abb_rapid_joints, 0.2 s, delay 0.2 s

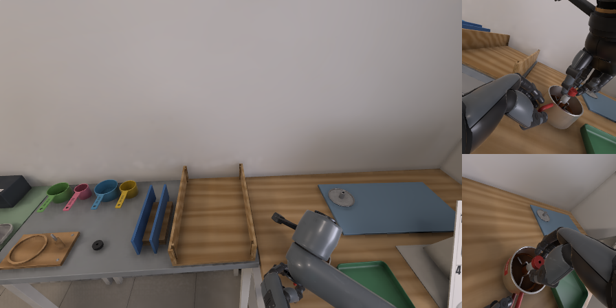R joints 19 42 -47 124 5 -105 93, 490 -184 92, 1 0 -100, 78 -63 1, 33, tips 17 22 123, 26 71 124, 6 71 125, -13 40 66. L joints 16 17 -81 97 -50 -72 161, 420 -133 46, 54 -67 -50, -78 -63 0, 18, tips 17 -29 123, 25 -64 125, 6 -64 124, -13 -40 66. Torso joints 717. Base. Camera 137 9 648, 81 8 -59, 10 -99 0
T_ROB_R: MoveAbsJ [18.7,42.4,-47.1,124.3,4.8,-104.6,93.4], vmax, fine, tool0;
T_ROB_R: g_MoveTo 33.1;
T_ROB_R: Set_thumb [16.7,21.8,123.0];
T_ROB_R: Set_index [25.8,71.3,124.4];
T_ROB_R: Set_middle [5.6,71.5,124.6];
T_ROB_R: Set_ring [-13.1,40.2,66.3];
T_ROB_L: MoveAbsJ [15.6,16.7,-81.2,97.0,-49.9,-72.0,161.2], vmax, fine, tool0;
T_ROB_L: g_MoveTo 18.1;
T_ROB_L: Set_thumb [16.9,-29.4,123.4];
T_ROB_L: Set_index [25.1,-64.1,124.6];
T_ROB_L: Set_middle [5.6,-63.8,124.5];
T_ROB_L: Set_ring [-13.1,-40.4,66.5];
Set_torso [716.9];
Set_base [0.0,0.0,0.0];

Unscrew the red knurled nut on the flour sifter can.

T_ROB_R: MoveAbsJ [18.7,42.4,-47.1,124.1,4.8,-104.4,93.4], vmax, fine, tool0;
T_ROB_R: g_MoveTo 28.1;
T_ROB_R: Set_thumb [16.7,25.8,123.0];
T_ROB_R: Set_index [25.8,67.3,124.4];
T_ROB_R: Set_middle [5.6,66.5,124.6];
T_ROB_R: Set_ring [-13.1,40.1,66.3];
T_ROB_L: Set_thumb [16.8,-28.9,123.1];
T_ROB_L: Set_index [24.8,-63.9,124.5];
T_ROB_L: Set_middle [5.6,-64.0,124.5];
T_ROB_L: Set_ring [-13.2,-40.4,66.9];
